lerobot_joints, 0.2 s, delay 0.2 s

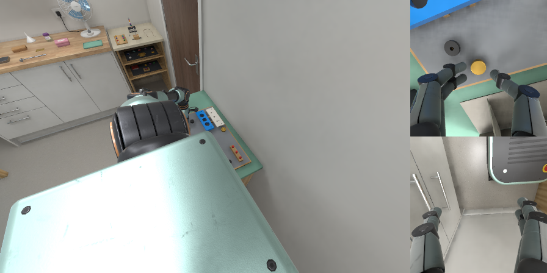R joints -6 2 32 0 -24 -88, 184 -265 628, 3 -4 -100, 2 100 -4, 126, tips 0 -75 146, 12 74 147, -12 74 147. L joints -11 59 47 75 -61 27, 253 710 913, 0 -2 -100, -36 -93 2, 40, tips 0 29 145, 12 -28 147, -12 -28 147. Torso joints 930. Base. Head 65 54. Camera 83 69 1682, 25 53 -81, 90 -43 0
{"right_j1.pos": -6.3, "right_j2.pos": 1.9, "right_j3.pos": 32.3, "right_j4.pos": -0.3, "right_j5.pos": -24.2, "right_j6.pos": -88.4, "right_grip.pos": 100, "right_thumb_x.pos": 0.0, "right_thumb_y.pos": -74.9, "right_thumb_z.pos": 145.6, "right_index_x.pos": 11.5, "right_index_y.pos": 73.6, "right_index_z.pos": 146.7, "right_middle_x.pos": -11.5, "right_middle_y.pos": 73.6, "right_middle_z.pos": 146.7, "left_j1.pos": -11.0, "left_j2.pos": 58.6, "left_j3.pos": 47.3, "left_j4.pos": 74.5, "left_j5.pos": -61.4, "left_j6.pos": 26.8, "left_grip.pos": 32, "left_thumb_x.pos": 0.0, "left_thumb_y.pos": 28.6, "left_thumb_z.pos": 145.1, "left_index_x.pos": 11.5, "left_index_y.pos": -28.3, "left_index_z.pos": 146.6, "left_middle_x.pos": -11.5, "left_middle_y.pos": -28.2, "left_middle_z.pos": 146.6, "t1.pos": 930.3, "forward.pos": 0.0, "left.pos": 0.0, "turn_left.pos": 0.0, "pan.pos": 64.7, "tilt.pos": 54.0}

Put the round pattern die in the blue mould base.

{"right_j1.pos": -6.3, "right_j2.pos": 1.9, "right_j3.pos": 32.3, "right_j4.pos": -0.3, "right_j5.pos": -24.2, "right_j6.pos": -88.3, "right_grip.pos": 100, "right_thumb_x.pos": 0.0, "right_thumb_y.pos": -74.9, "right_thumb_z.pos": 145.6, "right_index_x.pos": 11.5, "right_index_y.pos": 73.6, "right_index_z.pos": 146.8, "right_middle_x.pos": -11.5, "right_middle_y.pos": 73.6, "right_middle_z.pos": 146.8, "left_j1.pos": -9.0, "left_j2.pos": 57.2, "left_j3.pos": 45.4, "left_j4.pos": 72.2, "left_j5.pos": -61.1, "left_j6.pos": 25.7, "left_grip.pos": 32, "left_thumb_x.pos": 0.0, "left_thumb_y.pos": 28.7, "left_thumb_z.pos": 145.0, "left_index_x.pos": 11.5, "left_index_y.pos": -28.6, "left_index_z.pos": 146.2, "left_middle_x.pos": -11.5, "left_middle_y.pos": -28.4, "left_middle_z.pos": 146.1, "t1.pos": 930.3, "forward.pos": 0.0, "left.pos": 0.0, "turn_left.pos": 0.0, "pan.pos": 64.7, "tilt.pos": 54.0}
